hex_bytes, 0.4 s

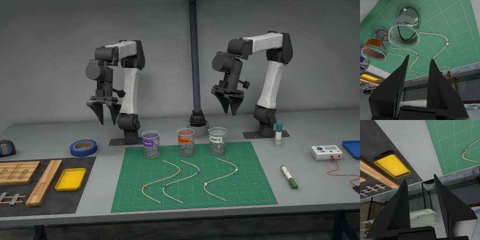R -295 549 1254, -6 90 -42, 98 -2 -18, 45. L 173 555 1318, -26 93 -26, 68 -1 -73, 36. Camera 1535, -2 40 91, 100 4 0

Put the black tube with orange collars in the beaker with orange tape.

8008008008008008006558B78C478D81681D829856
